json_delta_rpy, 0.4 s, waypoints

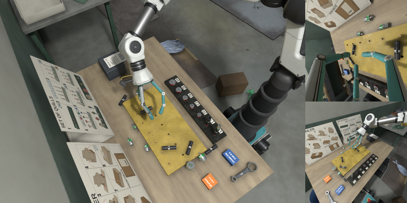R 558 -212 138, 14 67 -73, -69 -46 -55, 41, tips 0 -27 199, 23 13 199, -23 14 199. Base. Camera 765 130 946, -25 -43 -87, -82 57 -4

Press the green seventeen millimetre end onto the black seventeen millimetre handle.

{"arm": {"position": {"x": 82.7, "y": -52.6, "z": -57.7}, "rotation": {"roll": -26.0, "pitch": 9.3, "yaw": -36.0}, "thumb": {"thumb_x": 0.0, "thumb_y": -0.3, "thumb_z": 0.0}, "index": {"index_x": 0.0, "index_y": 0.1, "index_z": -0.1}, "middle": {"middle_x": 0.0, "middle_y": 0.1, "middle_z": -0.1}}, "base": {"forward": 0.1, "left": 0.4, "turn_left": 0.0}}
